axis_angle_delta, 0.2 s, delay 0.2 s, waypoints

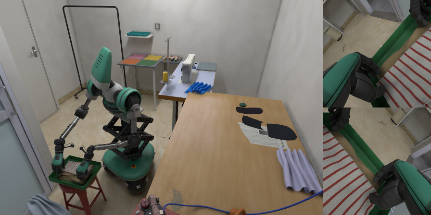R 610 -80 516, 1 1 -100, 74 67 1, 26, tips 15 26 124, 21 67 126, 4 68 125, -13 68 121, -28 70 109. L 536 103 518, 0 0 -100, -99 -11 0, 26, tips 15 -26 124, 21 -68 125, 4 -67 125, -13 -68 121, -28 -70 109. Base. Camera 938 1244 1731, -65 -56 -51, -65 76 -1

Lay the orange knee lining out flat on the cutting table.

right position: -0.5 -0.2 2.8; rotation: 0.93 0.22 -0.31 0.2; gripper: 2.7; thumb: 0.0 0.0 0.0; index: 0.0 0.0 0.0; middle: 0.0 0.0 0.0; ring: 0.0 0.0 0.0; little: 0.0 0.0 0.0
left position: -0.4 -0.1 2.7; rotation: -0.35 0.22 -0.91 0.6; gripper: 2.7; thumb: 0.0 0.0 0.0; index: 0.0 -0.1 0.0; middle: 0.0 -0.1 0.0; ring: 0.0 0.0 0.0; little: 0.0 0.0 0.0
base: 0.0 0.0 0.0
